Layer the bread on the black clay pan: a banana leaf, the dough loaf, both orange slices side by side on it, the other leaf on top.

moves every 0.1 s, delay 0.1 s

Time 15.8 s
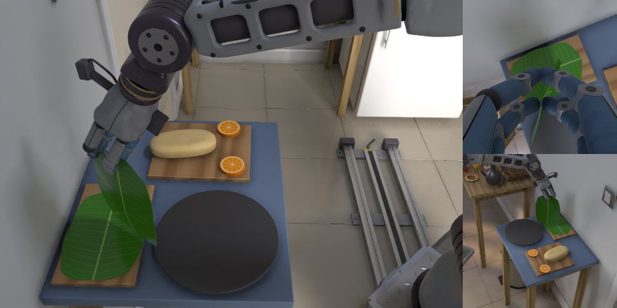C543 R450619374454588509536509593000t518495648i518506648m482508645r482493645e572547350

R533500458494505504500
R531504463493505503500
R527505469493504503500
R521505477494504503500
R515504484495503502500
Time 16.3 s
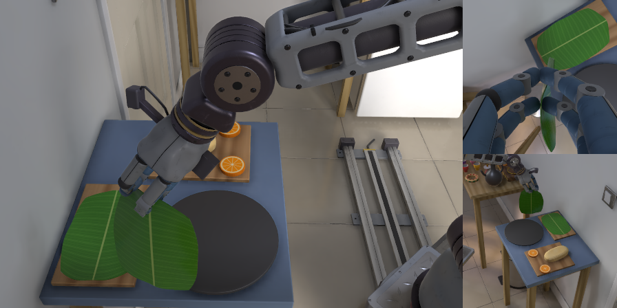C543 R468618350447585503544524587000t518495648i518506648m482508645r482493645e593543345

R508502491497502501500
R502500497
hold
hold
hold
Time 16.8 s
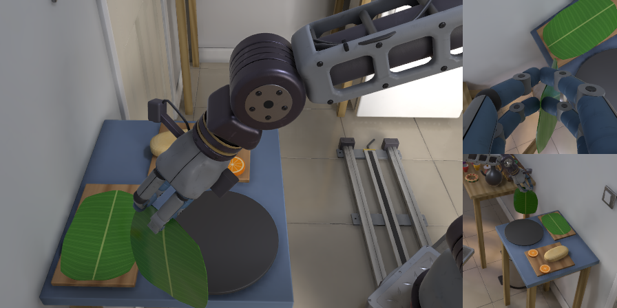C543 R472618345445583501546529584000t518495648i518506648m482508645r482493645e598542344

hold
hold
hold
hold
hold
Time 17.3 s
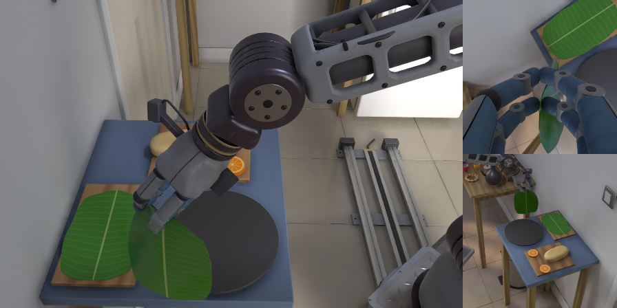C543 R472618345445583501546529584000t518495648i518506648m482508645r482493645e597542344

hold
hold
hold
R503508505501499499500
R506515512502499497500
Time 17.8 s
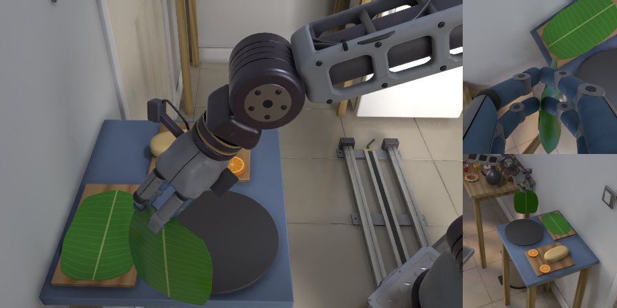C543 R472618345445583501546529584000t518495648i518506648m482508645r482493645e597542344

R509520519502500496500
R511521523503500496500
R514522528503500496500
R516523530503500496500
R516525531504500496500
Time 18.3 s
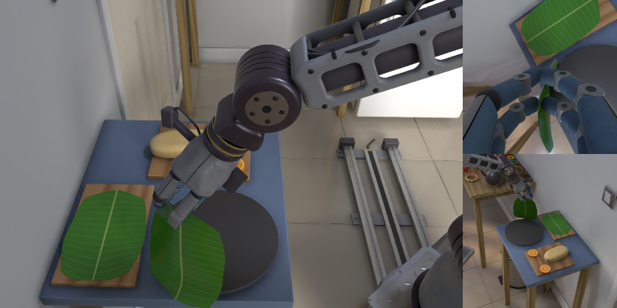C543 R476628354450586504547523585000t518495648i518506648m482508645r482493645e596542345

R515527529504499496500
R515528528503499496500
R515528528503500496500
R515528528504500496500
R515529528504500495500
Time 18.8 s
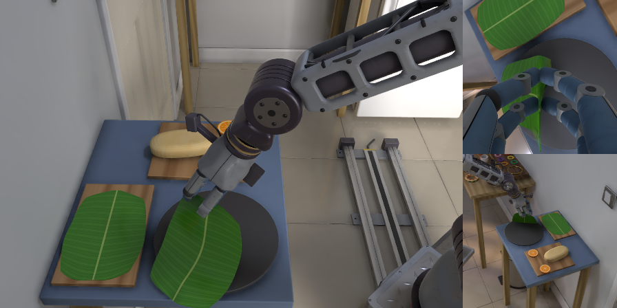C543 R486644372457590509547514587000t518495648i518506648m482508645r482493645e593543347

R515529528503500495500
R514528527503500496500
R513526525504500496500
R512524523504500496500
R510519519503500496500
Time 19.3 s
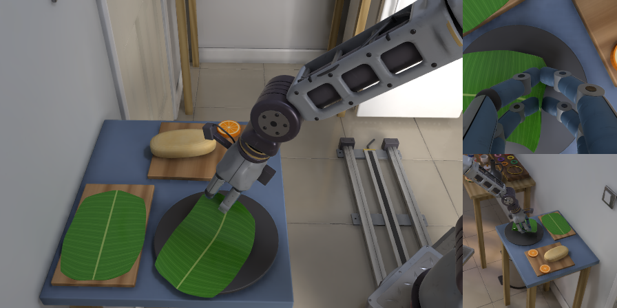C543 R494659387464592514548505588000t518495648i518506648m482508645r482493645e586544351

R507515514502500497500
R503508507501500498500
hold
hold
hold
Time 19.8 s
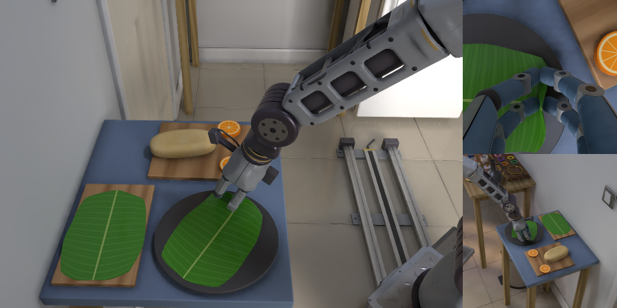C543 R497666393469594517548500588000t518495648i518506648m482508645r482493645e581545354

Rt500506497i500491496m500498499r500502499
R500499500501500500500t500497498i500500497m500503500r500496500
R500498500t500488499i500510499m500509501r500490501
R500498500t500486499i500514499m500511501r500488501
R500497500r500491501
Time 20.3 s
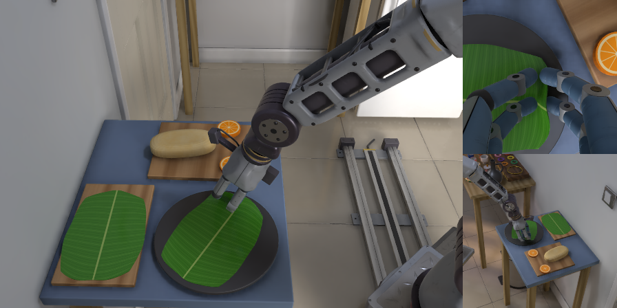C543 R497665393469593518548499588007t518487646i518511646m482514646r482487646e582545353

R500496500
hold
hold
hold
R501494500500500501500t500496500i500504500m500504500r500496500
R501488500501499502500t500493500i500507500m500508500r500492500
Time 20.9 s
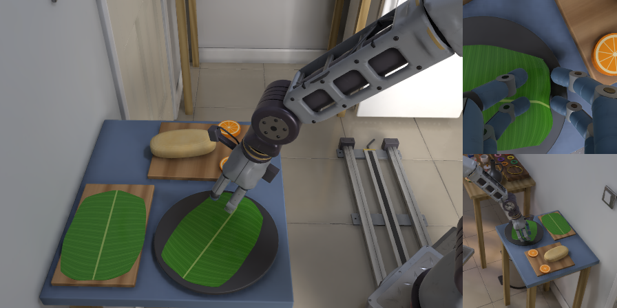C543 R497664393469593518548499588025t518480646i518520646m482520646r482480646e583544353

R501482500503497506500t500490500i500510500m500510500r500489500
R501479501505496510500t500489500i500511500m500511500r500489500
R500475503507495511500t500489500i500512500m500512500r500489500
R498475505508493509500t500489500i500512500m500512500r500489500
R495478510507492505500t500489500i500512500m500512500r500488500
